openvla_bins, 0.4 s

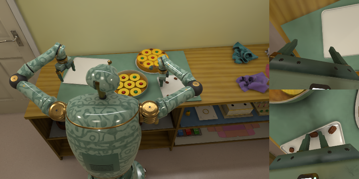R 199 -46 1437, 2 68 73, 8 -73 68, 30. L -461 -104 1325, 1 67 74, 48 -66 58, 110. Base. Camera 1078, -2 -67 -75

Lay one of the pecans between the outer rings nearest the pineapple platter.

128 126 126 128 128 128 62 128 128 128 128 128 128 255 128 128 128
